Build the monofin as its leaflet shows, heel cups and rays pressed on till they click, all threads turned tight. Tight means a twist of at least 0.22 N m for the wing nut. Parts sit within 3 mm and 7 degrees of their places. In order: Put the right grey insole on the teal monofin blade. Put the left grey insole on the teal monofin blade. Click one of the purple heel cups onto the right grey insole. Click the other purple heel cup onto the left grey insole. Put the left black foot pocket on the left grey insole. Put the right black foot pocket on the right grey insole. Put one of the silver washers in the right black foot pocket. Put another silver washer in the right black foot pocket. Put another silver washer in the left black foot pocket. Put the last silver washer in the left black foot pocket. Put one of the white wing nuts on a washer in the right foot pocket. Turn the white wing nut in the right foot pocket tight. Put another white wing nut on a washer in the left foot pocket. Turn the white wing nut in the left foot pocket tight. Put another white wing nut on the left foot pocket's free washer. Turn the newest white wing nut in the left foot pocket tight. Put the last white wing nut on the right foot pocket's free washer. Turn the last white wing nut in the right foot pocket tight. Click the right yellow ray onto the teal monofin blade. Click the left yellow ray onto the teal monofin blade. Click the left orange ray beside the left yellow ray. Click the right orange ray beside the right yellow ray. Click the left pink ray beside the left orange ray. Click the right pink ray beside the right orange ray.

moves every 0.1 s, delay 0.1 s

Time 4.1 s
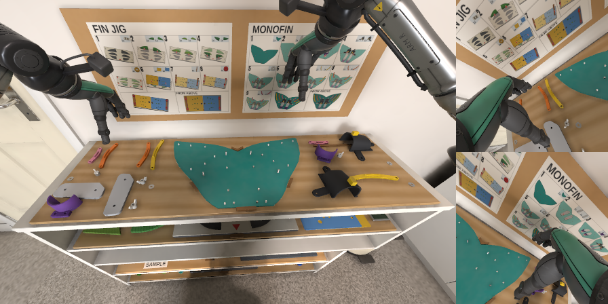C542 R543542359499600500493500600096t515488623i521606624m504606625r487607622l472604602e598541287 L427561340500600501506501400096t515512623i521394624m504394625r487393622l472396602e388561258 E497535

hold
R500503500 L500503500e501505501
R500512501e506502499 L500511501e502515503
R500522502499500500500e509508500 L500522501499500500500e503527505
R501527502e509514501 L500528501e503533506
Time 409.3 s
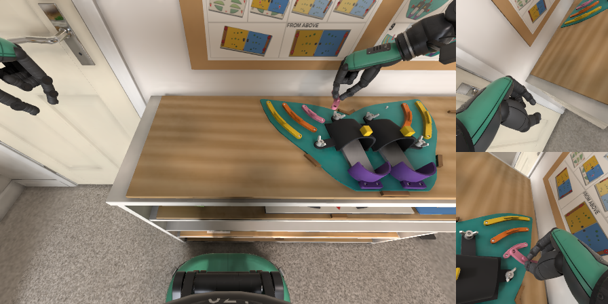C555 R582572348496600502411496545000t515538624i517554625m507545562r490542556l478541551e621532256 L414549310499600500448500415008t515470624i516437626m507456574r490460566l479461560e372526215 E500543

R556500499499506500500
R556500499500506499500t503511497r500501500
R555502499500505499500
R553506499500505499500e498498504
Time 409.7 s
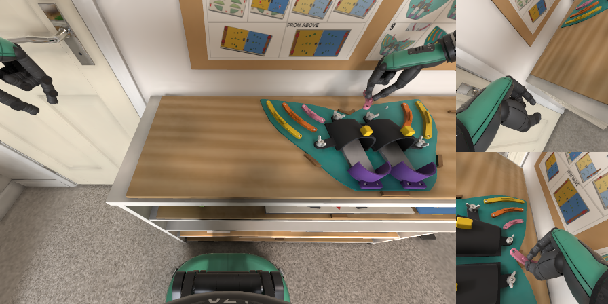C555 R605573348496600502415496553000t516538624i517554625m507545562r490542556l478541551e621533255 L414549310499600500448500415008t515470624i516437626m507456574r490460566l479461560e372526215 E500543

R547513500500505500500
R538518500500504499500
R523523499500502499500
R511520500500501499500
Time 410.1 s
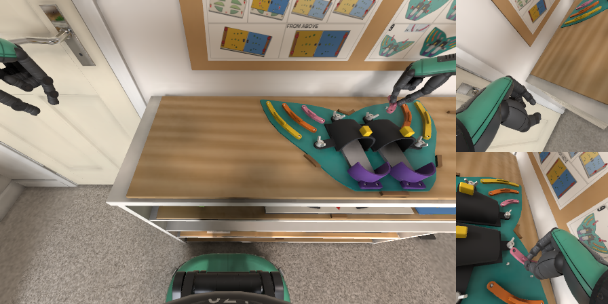C555 R623579349496600502418496558000t516539624i517555625m507545562r490543556l478541551e620534258 L414550310499600500448500415008t515470624i516437626m507456574r490460566l479461560e372526215 E500543

R504512500
hold
hold
hold
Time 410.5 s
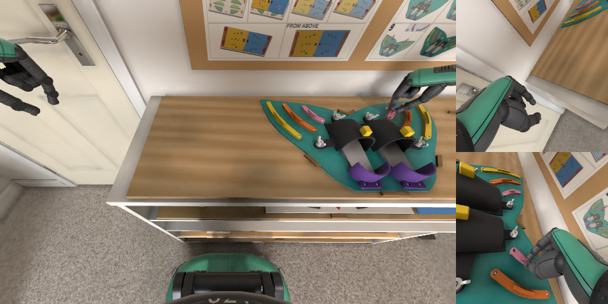C555 R625583349497600502419496558000t516539624i517555625m507545562r490543556l478541551e619535259 L414550310499600500448500415008t515470624i516437626m507456574r490460566l479461560e372526215 E500543

hold
hold
R499501501500501498500
R499502501500501497500
R499503501500501498500
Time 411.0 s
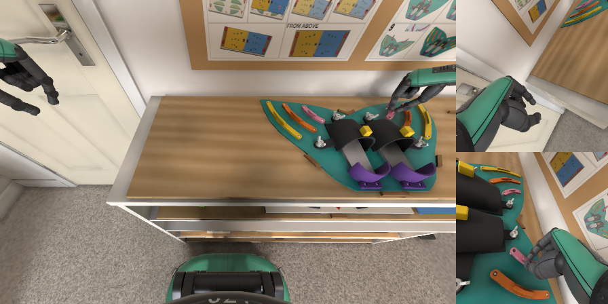C555 R625584349499600502419498559000t516539624i517555625m507545562r490543556l478541551e620535258 L414550310499600500448500415008t515470624i516437626m507456574r490460566l479461560e372526215 E500543

R500504500
R500505500
R500505500
R500505500
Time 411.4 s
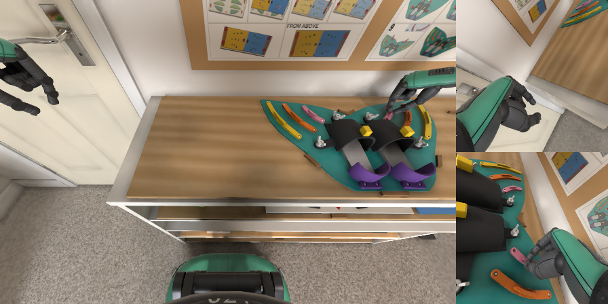C555 R625586349500600502419499559000t516538624i517555625m507545562r490543556l478541551e620536258 L414550310499600500448500415008t515470624i516437626m507456574r490460566l479461560e372526215 E500543

R500506500
R500505500
Ri501491497
hold
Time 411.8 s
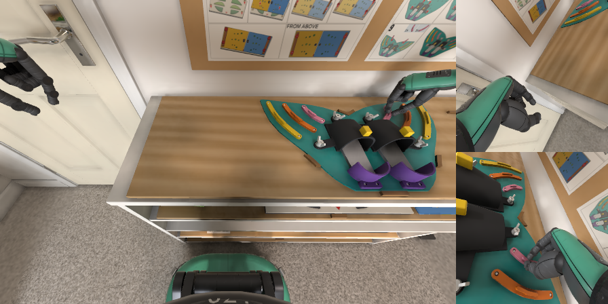C555 R625587349499600502420498559000t516538624i517554625m507545562r490543556l478541551e620536258 L414550310499600500448500415008t515470624i516437626m507456574r490460566l479461560e372526215 E500543

hold
R500508500
R500511500
R500514500
R501516500t502512495
R501517500t501511496i502491497
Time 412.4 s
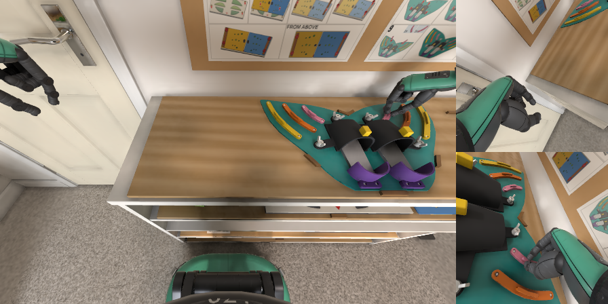C555 R625587350499600504420497560000t516537624i516553625m507545562r490543556l478541551e620537259 L414550310499600501448500415008t515470624i516437626m507456574r490460566l479461560e372526216 E500543

hold
R501517499
R501516499
R501511499
R501505499
R501504499
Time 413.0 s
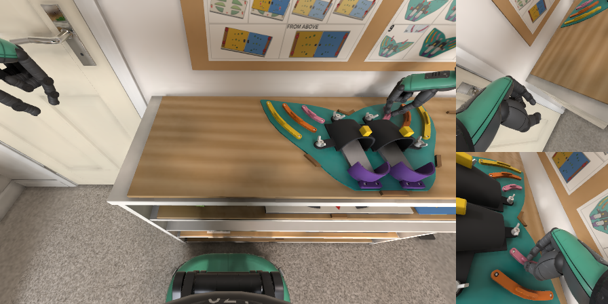C555 R625587350499600503420498560000t516537624i517553625m507545562r490543556l478541551e620536259 L414550310499600500448500415008t515470624i516437626m507456574r490460566l479461560e372526216 E500543

hold
hold
hold
R500500500500500500500
hold
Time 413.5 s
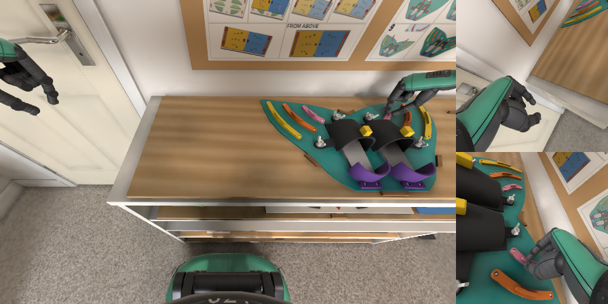C555 R625587349499600503420498560000t516538624i517554625m507545562r490543556l478541551e620536258 L414550310499600500448500415008t515470624i516437626m507456574r490460566l479461560e372526215 E500543

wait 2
Rt500509497i501492497
Rt500504499i500496499
Rt500499500i500501500
Rt500499500
Rt500498500i500502500
Rt500498500i500502500
Rt500495500i499505500m500500501
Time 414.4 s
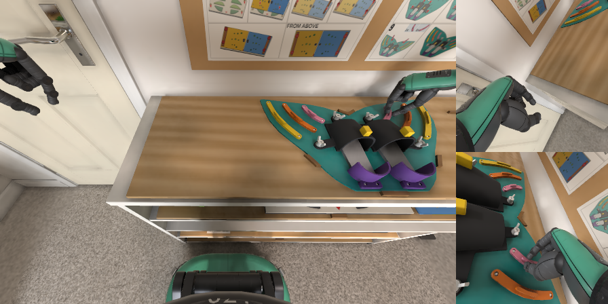C555 R625587349499600503420498559000t516535624i517556625m507545562r490543556l478541551e620536258 L414550310499600500448500415008t515470624i516437626m507456574r490460566l479461560e372526215 E500543

Rt500494500i499508500m500500502r500498504l501498503
Rt500496500m500499507r500499504l501498505
Ri499504500m500499505r500498507l500499504
Rt499500500i499501500m499499507l500500502
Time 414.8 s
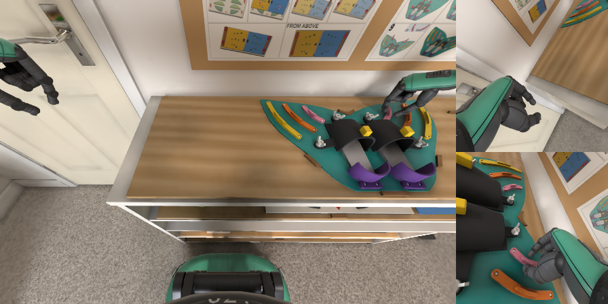C555 R625587349499600503420498560008t516530624i516563625m507544568r490541561l479539555e620536258 L414550310499600500448500415008t515470624i516437626m507456574r490460566l479461560e372526215 E500543

R500497500m499500505r500499505l500500502
R500493499m500500505r500500502
R500482499m500500502r500500502
R500471499499500500500t500498500i499502500m500500502l500500502
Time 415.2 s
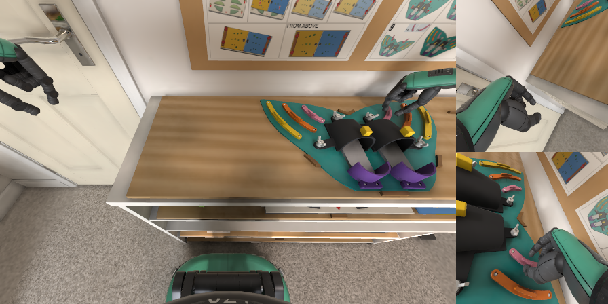C555 R625584349499600503420498559008t515530624i515564625m506543573r490540565l478539557e620535257 L414550310499600500448500415008t515470624i516437626m507456574r490460566l479461560e372526215 E500543

R499459498t500492500i499507500r500500501
R497452497t500487500i500513500
R494450494500501500500t500486500i500514500l501500501
R491450492500503500500
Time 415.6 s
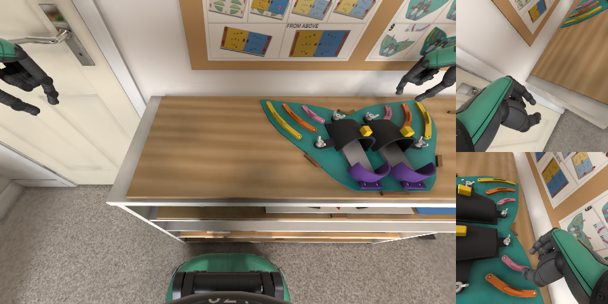C555 R624565348500600502420498560025t515519624i515575625m506544574r490540566l478539559e620531257 L414550310499600500448500415008t515470624i516437626m507456574r490460566l479461560e372526215 E500543

R486453486499506500500
R481457481499509500500i500501500
R474469475499510500500
R468481469499510501500
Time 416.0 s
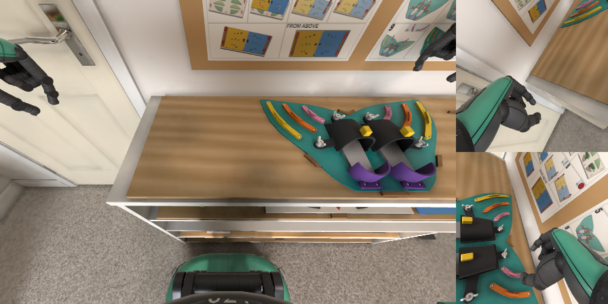C555 R616549340500600502427499568032t515514624i515579625m506544574r490540566l479539559e625528247 L414550310499600500448500415008t515470624i516437626m507456574r490460566l479461560e372526215 E500543

R464492466499509501500
R462498464499509501500
R462500464499509501500
R462500465499509501500
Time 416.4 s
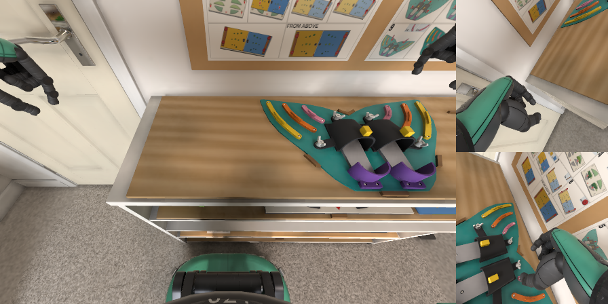C555 R601547326500600501437500577032t515514624i515579625m506544574r490540566l479539559e628528231 L414550310499600500448500415008t515470624i516437626m507456574r490460566l479461560e372526215 E500543

R464502467499509501500
R466504469499508501500e501502472
R474508475499506501500e500504478
R482511483499504501500e499503485
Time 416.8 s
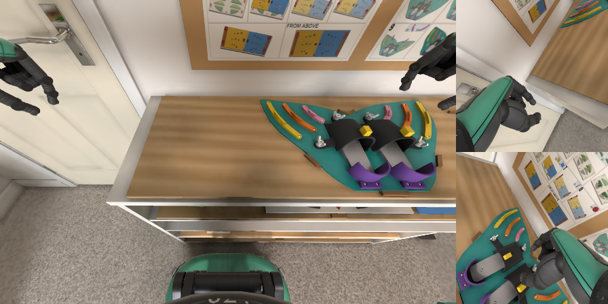C555 R588548313500600500446500584032t515514624i515579625m506544574r490540566l479539559e629528219 L414550310499600500448500415008t515470624i516437626m507456574r490460566l479461560e372526215 E500543

R491509491e500502490
hold
hold
hold
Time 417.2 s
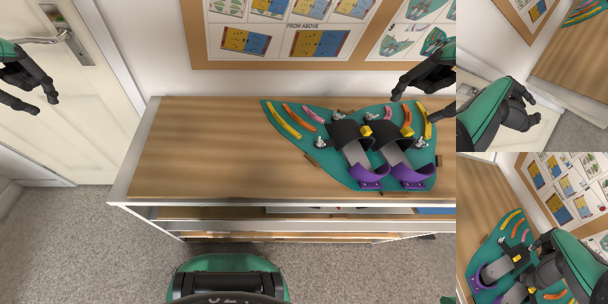C555 R586550311499600499447500585032t515514624i515579625m506544574r490540566l479539559e629529217 L414550310499600500448500415008t515470624i516437626m507456574r490460566l479461560e372526215 E500543

hold
hold
hold
hold
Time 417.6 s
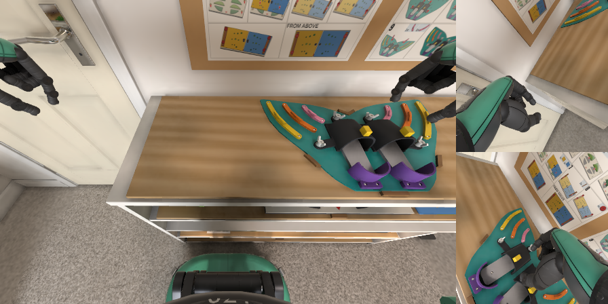C555 R586550311499600499447500585032t515514624i515579625m506544574r490540566l479539559e629529217 L414550310499600500448500415008t515470624i516437626m507456574r490460566l479461560e372526215 E500543

hold
hold
hold
hold
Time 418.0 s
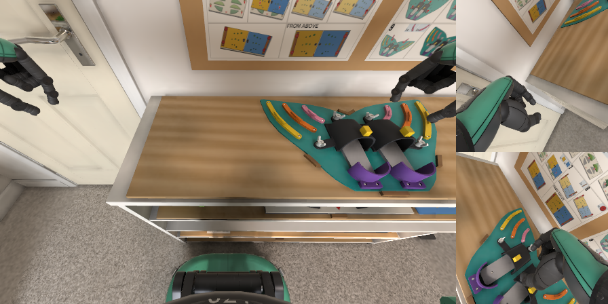C555 R586550311499600499447500585032t515514624i515579625m506544574r490540566l479539559e629529217 L414550310499600500448500415008t515470624i516437626m507456574r490460566l479461560e372526215 E500543

done
